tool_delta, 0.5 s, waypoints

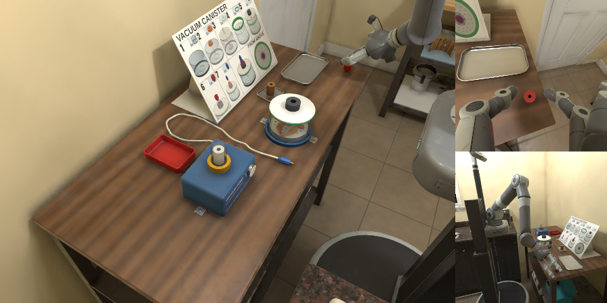R 457 708 1141, -45 70 56, 75 -5 66, 52, tips 0 -38 175, 30 125 157, 0 36 178, -30 124 157. Base. Camera 776, 0 73 68, 100 0 0

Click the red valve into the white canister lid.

R476498524500500500501t500499500i500500500m500500500r500500500 B500500500
